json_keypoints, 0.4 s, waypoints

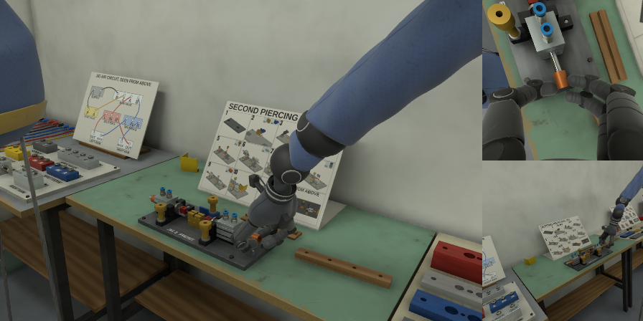R 466 -436 32, 34 28 -90, 73 -68 7, 12, tips 0 -19 159, 15 17 161, -15 14 159. Base. Camera -317 -604 521, 91 25 -34, 27 -96 2
{"arm": {"points": [424.4, -469.1, 140.0, 453.9, -424.9, 31.3, 477.4, -446.4, 33.6], "thumb": [0.0, -19.1, 158.9], "index": [15.2, 16.8, 160.7], "middle": [-15.2, 14.0, 159.5]}, "base": [0.0, 0.0, 0.000]}

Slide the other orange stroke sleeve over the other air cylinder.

{"arm": {"points": [426.7, -463.2, 138.2, 460.7, -423.0, 29.9, 475.4, -436.5, 31.3], "thumb": [0.0, -16.8, 157.7], "index": [15.2, 13.1, 158.9], "middle": [-15.2, 14.1, 159.4]}}
